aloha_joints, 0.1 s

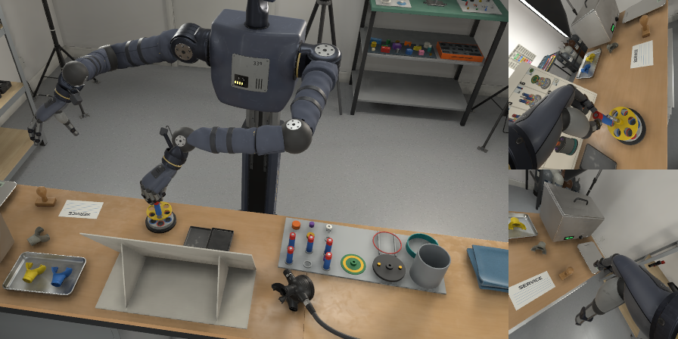R joints -7 71 21 114 44 -93 60, 440 -541 234, 0 0 -100, 65 -76 0, 96, tips 15 -12 123, 21 106 124, 4 106 125, -13 107 122, -28 104 102. L joints 81 0 -97 83 51 -58 56, 515 -177 134, 0 0 -100, -77 64 0, 4, tips 16 -35 124, 16 -62 125, 6 -45 63, -10 -43 56, -22 -41 51. Torso joints 829. Base. Camera 1375 335 1112, -73 -18 -66, -26 96 3
[1.411, -0.001, -1.693, 1.456, 0.897, -1.009, 0.970, 0.04, 0.016, -0.035, 0.124, 0.016, -0.062, 0.125, 0.006, -0.045, 0.063, -0.010, -0.043, 0.056, -0.022, -0.041, 0.051, -0.122, 1.235, 0.375, 1.998, 0.761, -1.627, 1.049, 1.00, 0.015, -0.012, 0.123, 0.021, 0.106, 0.124, 0.004, 0.106, 0.125, -0.013, 0.107, 0.122, -0.028, 0.104, 0.102, 0.829, 0.000, 0.000, 0.000]

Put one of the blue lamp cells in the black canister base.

[1.406, 0.009, -1.693, 1.467, 0.887, -1.001, 0.976, 0.00, 0.018, -0.050, 0.118, 0.018, -0.046, 0.120, 0.006, -0.045, 0.063, -0.010, -0.042, 0.056, -0.021, -0.041, 0.051, -0.122, 1.236, 0.373, 1.999, 0.761, -1.627, 1.050, 1.00, 0.015, -0.012, 0.123, 0.021, 0.106, 0.124, 0.004, 0.106, 0.125, -0.013, 0.107, 0.122, -0.028, 0.104, 0.102, 0.829, 0.000, 0.000, 0.001]
